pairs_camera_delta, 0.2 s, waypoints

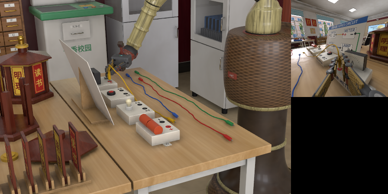R -160 -114 1915, -29 41 -86, -96 -8 28, 12. Camera 1407, -3 -94 -35

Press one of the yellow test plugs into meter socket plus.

position x=+0 y=+7 z=+3 rotation rx=+0.7 ry=+0.1 rz=-0.2 grip=-12
